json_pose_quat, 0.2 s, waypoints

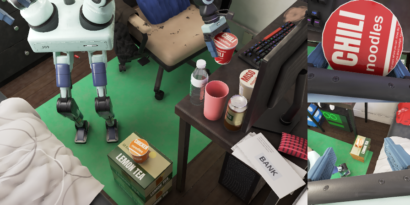R 263 -62 1139, 27 73 -63, 95 -30 6, 94. L 173 663 861, 40 37 -84, 67 -74 0, 88. Camera 1215 395 1817, -63 -1 -78, 1 100 -3
{"right": {"position": [0.263, -0.062, 1.139], "rotation": [0.235, -0.719, -0.543, -0.363], "gripper": 0.094}, "left": {"position": [0.173, 0.663, 0.861], "rotation": [0.103, -0.894, -0.347, -0.265], "gripper": 0.088}}

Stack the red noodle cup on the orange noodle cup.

{"left": {"position": [0.154, 0.602, 0.846], "rotation": [0.087, -0.912, -0.295, -0.271], "gripper": 0.086}}
